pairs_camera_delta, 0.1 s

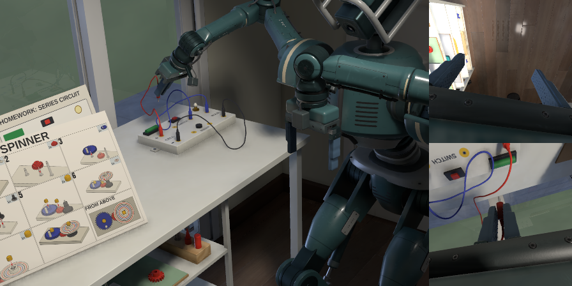R -171 -163 2008, -50 63 60, -58 27 -77, 11. L 212 27 1380, 6 91 41, 63 29 -72, 110. Base. Camera 1615, -6 -91 -41

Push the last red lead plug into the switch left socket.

R: position x=+23 y=+32 z=+11 rotation rx=+5.0 ry=-2.3 rz=-2.8 grip=-11 | L: position x=+0 y=+0 z=+0 | base forward=+0 left=+0 turn_left=+0.0
